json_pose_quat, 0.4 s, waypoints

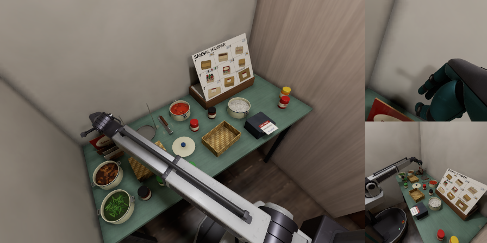R 911 138 196, 34 16 -93, 93 -21 30, 14, tips 15 33 122, 24 61 123, 6 62 123, -9 32 78, -18 32 70. Base. Camera 164 157 847, 49 -40 -77, -72 -69 -11
{"arm": {"position": [0.911, 0.138, 0.196], "rotation": [0.046, 0.756, 0.626, 0.186], "gripper": 0.014, "thumb": [0.015, 0.033, 0.122], "index": [0.024, 0.061, 0.123], "middle": [0.006, 0.062, 0.123], "ring": [-0.009, 0.032, 0.078], "little": [-0.018, 0.032, 0.070]}, "base": [0.000, 0.000, 0.000]}

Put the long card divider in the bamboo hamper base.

{"arm": {"position": [0.913, 0.100, 0.167], "rotation": [0.027, 0.795, 0.605, 0.020], "gripper": 0.013, "index": [0.023, 0.061, 0.123], "little": [-0.017, 0.032, 0.071]}}
